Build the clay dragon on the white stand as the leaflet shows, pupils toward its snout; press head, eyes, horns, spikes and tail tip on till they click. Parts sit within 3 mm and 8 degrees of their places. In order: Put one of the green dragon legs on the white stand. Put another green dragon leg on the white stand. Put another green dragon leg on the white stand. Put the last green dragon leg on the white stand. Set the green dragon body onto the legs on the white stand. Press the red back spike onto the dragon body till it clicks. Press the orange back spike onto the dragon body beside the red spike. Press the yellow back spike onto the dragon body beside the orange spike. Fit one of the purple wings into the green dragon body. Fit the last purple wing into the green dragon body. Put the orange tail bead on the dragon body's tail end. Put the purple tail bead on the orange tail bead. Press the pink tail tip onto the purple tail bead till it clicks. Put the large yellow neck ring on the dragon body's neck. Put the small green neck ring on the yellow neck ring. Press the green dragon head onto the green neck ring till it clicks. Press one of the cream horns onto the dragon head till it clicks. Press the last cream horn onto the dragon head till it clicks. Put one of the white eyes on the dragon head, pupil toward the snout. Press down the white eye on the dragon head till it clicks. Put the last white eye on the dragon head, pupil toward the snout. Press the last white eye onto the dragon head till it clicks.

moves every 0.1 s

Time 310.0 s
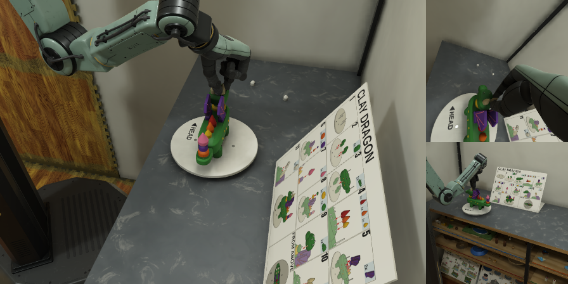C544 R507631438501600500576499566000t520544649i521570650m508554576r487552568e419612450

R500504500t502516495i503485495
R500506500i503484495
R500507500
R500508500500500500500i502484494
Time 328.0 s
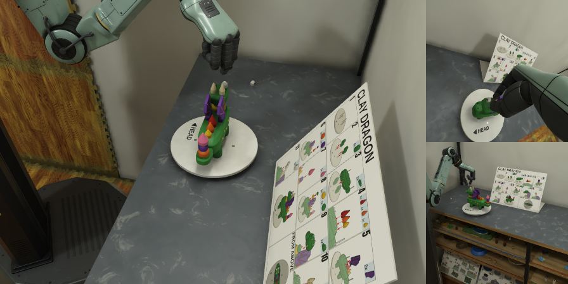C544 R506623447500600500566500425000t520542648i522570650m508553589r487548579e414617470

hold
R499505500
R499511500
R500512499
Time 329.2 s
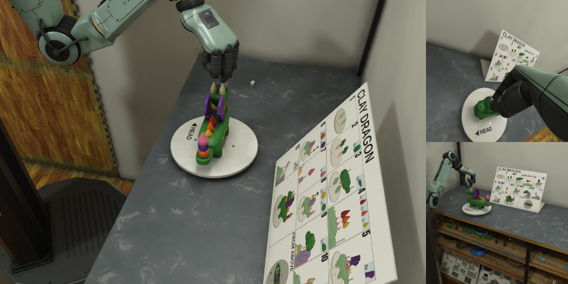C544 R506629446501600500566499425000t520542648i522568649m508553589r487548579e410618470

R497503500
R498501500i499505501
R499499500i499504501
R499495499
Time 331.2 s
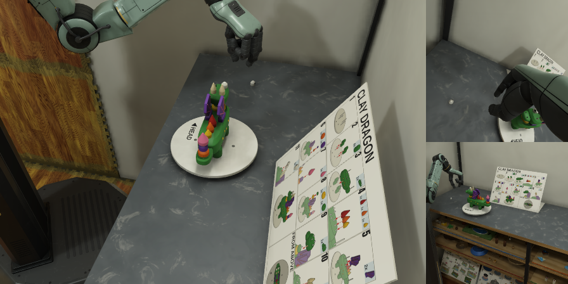C544 R523639482500600499581499442011t520534648i521577650m508553590r487548579e418615479

R521522543501488499500
R520526541501491499500
R518527537501493499500
R512526526501495499500
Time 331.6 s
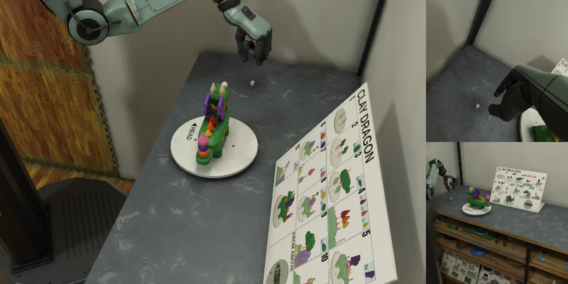C544 R532651499500600499588500453011t520534648i521577650m508553590r487548579e422613485

R507522514
R502513505501499499500
hold
R500500499
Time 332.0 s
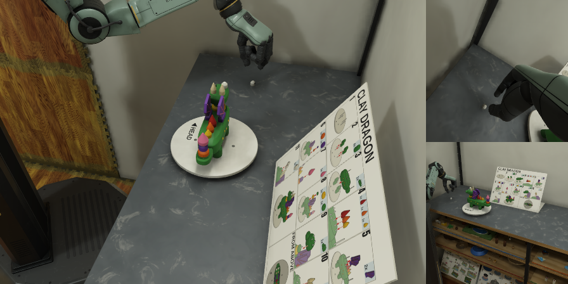C544 R533655501501600500589499454011t520534648i521577650m508553590r487548579e423612486

hold
hold
hold
R500505500
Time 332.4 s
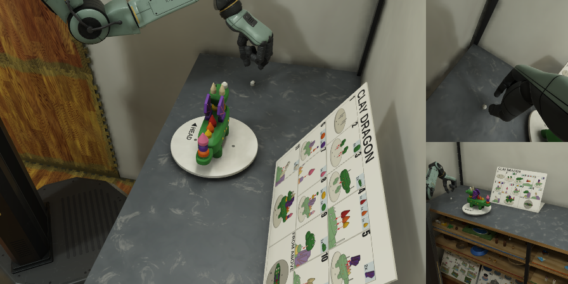C544 R533656501501600500589499454011t520534648i521577650m508553590r487548579e423612485

R500512500
R500518500
R501521500
R500522500
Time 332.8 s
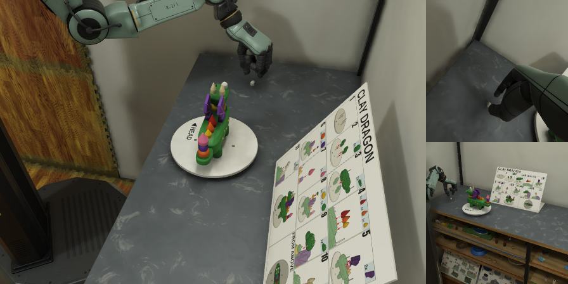C544 R533664501501600500589499454011t520534648i521577650m508553590r487548579e422613485

R500519500499500499500
R500514500
R500510500
R500507500
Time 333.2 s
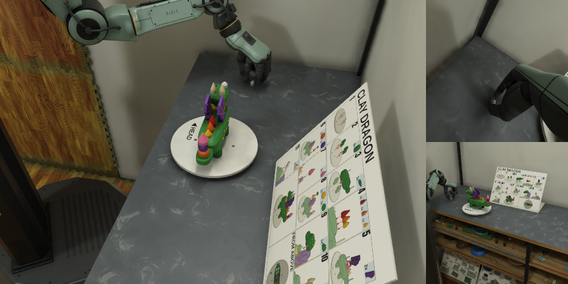C544 R533670501501600499589498454011t520534648i521577650m508553590r487548579e422613485

R500504500
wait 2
R500500500
hold
Rt500501500i500499500
R500500500t500505500i501495500
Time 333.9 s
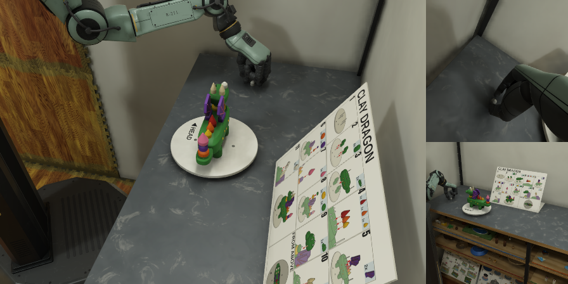C544 R533671501502600499589498454011t520534648i521577650m508553590r487548579e421613485

R500501500
Rt500504500i501495500
Rt500503500i500495500
Rt500503500
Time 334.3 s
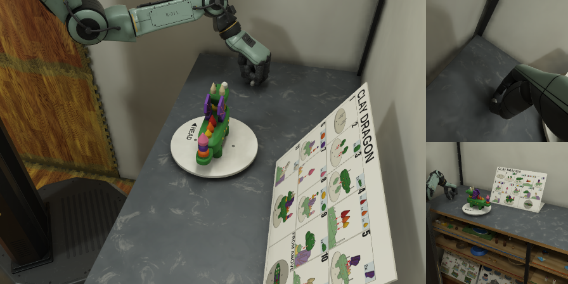C544 R533671501501600499589498454003t520539649i522571650m508553590r487548579e421613485

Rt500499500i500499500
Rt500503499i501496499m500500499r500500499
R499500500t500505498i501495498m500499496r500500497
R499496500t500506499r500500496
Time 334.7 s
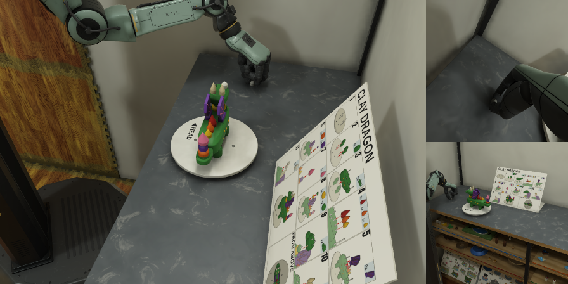C544 R533671501502600499589498454002t520540648i522569650m508552588r487548578e421613485

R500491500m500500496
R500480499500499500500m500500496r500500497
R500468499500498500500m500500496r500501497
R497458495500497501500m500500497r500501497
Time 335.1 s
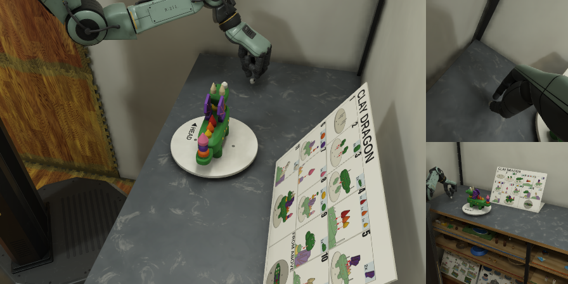C544 R533662501502600499590498456000t520543648i522567649m508552583r487549574e421613485

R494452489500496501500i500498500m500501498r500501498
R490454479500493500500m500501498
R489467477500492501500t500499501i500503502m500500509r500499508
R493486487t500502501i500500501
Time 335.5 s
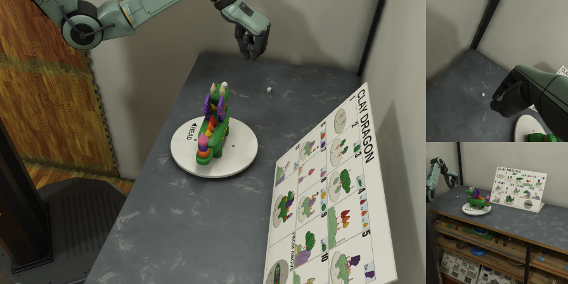C544 R529644494502600499593498464000t520545648i522566650m508552583r487549574e419615481

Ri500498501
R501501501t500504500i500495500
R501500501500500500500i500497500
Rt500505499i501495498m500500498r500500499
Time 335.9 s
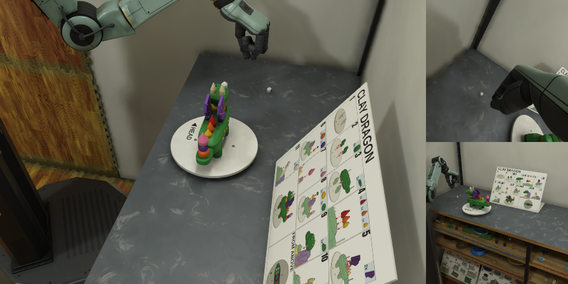C544 R529643493501600499594499465000t520547649i522564651m508552590r487549580e419615481

Rt500506498i501494498m500499496r500500496
Rr500500497
Rt500499500i500501500m500500499r500500499
Rt500491500i499509500m500501502r500500502
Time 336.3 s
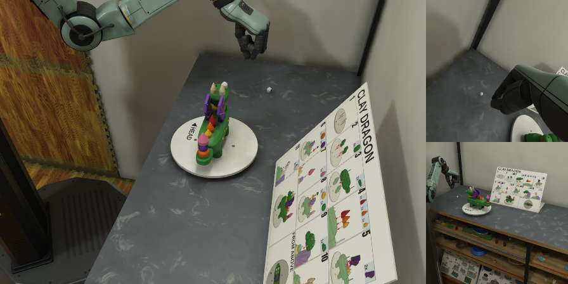C544 R529643493501600499594499465000t519548648i522564650m508552586r487549577e419615481

Rt500487500i498514499m500501503r500500503
Ri498512500
Ri499507500
hold
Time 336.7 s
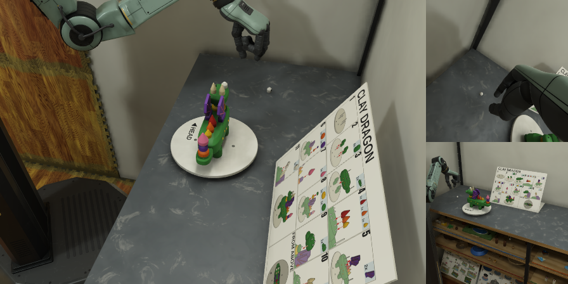C544 R529643493501600499594499465010t519536648i521577650m508553589r487549580e419615481

hold
hold
hold
R507505500
R516511500
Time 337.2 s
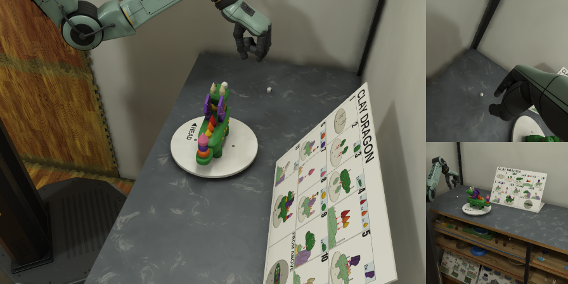C544 R531645493501600499594499465011t519535648i520578650m508553589r487549580e420614481

R525516499
R530521499501500501500
R528526499
R522528499
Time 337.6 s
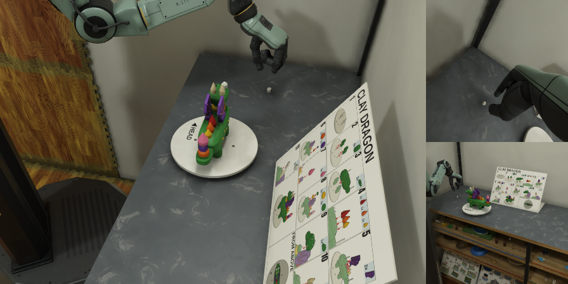C544 R543655492499600500594501465011t519535648i520578650m508553589r487549580e429610482

R512524500
R504518500
R501510500
hold
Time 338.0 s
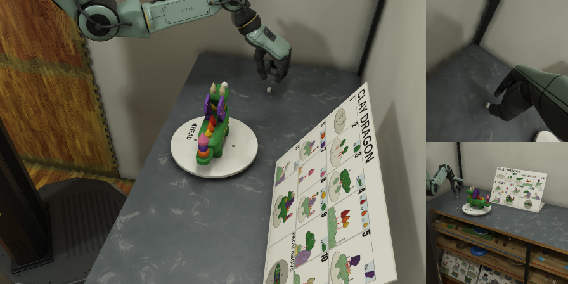C544 R545661492500600500594500465011t519535648i520578650m508553589r487549580e431608482

hold
hold
R500490500500504500500
R500482500500509500500
R500485500500519500500
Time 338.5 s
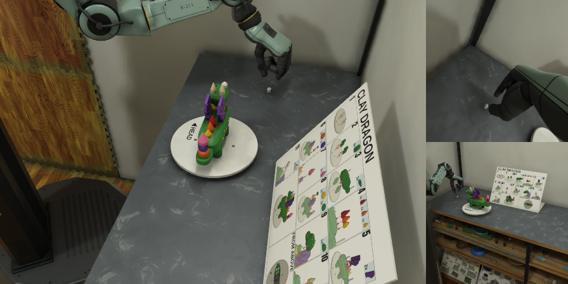C544 R545657492500600500591500459011t519535648i520578650m508553589r487549580e432608483

R499494501499528500500
R499498501499532500500
R500498501499531500500
R500498500499525500500
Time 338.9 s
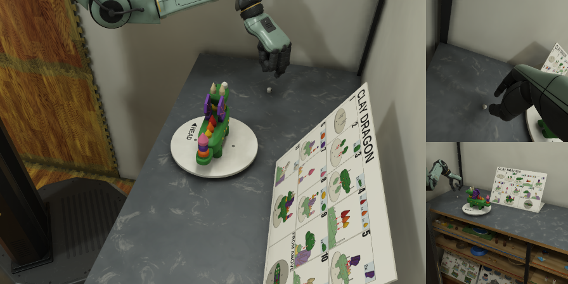C544 R545656492501600500564499423011t519535648i520578650m508553589r487549580e439602489

R500498500499518500500
R500499499499509500500
hold
hold
